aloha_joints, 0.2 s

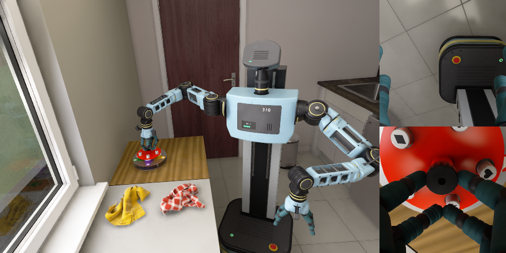R joints 83 133 -93 112 91 -80 165, 176 -593 813, 0 -1 -100, -99 11 0, 25, tips 18 -21 131, 19 20 131, -19 6 125, -19 -7 125. L joints 42 53 -60 118 -119 93 -33, 390 197 718, 0 0 -100, 0 -100 0, 112, tips 19 66 131, 19 -66 131, -19 -66 131, -19 66 131. Torso joints 578. Base. Camera 1167 157 1493, -82 -40 -42, -41 91 -8
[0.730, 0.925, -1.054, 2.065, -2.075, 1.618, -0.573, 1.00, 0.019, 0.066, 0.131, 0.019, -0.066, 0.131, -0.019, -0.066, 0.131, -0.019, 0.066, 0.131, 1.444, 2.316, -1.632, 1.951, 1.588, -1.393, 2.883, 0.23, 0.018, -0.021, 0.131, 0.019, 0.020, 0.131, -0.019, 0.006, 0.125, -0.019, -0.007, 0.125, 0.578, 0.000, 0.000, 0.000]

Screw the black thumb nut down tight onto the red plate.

[0.730, 0.925, -1.054, 2.065, -2.075, 1.618, -0.573, 1.00, 0.019, 0.066, 0.131, 0.019, -0.066, 0.131, -0.019, -0.066, 0.131, -0.019, 0.066, 0.131, 1.443, 2.321, -1.634, 1.946, 1.597, -1.395, 2.766, 0.29, 0.018, -0.026, 0.131, 0.019, 0.025, 0.131, -0.019, 0.016, 0.127, -0.019, -0.017, 0.127, 0.578, 0.000, 0.000, 0.000]
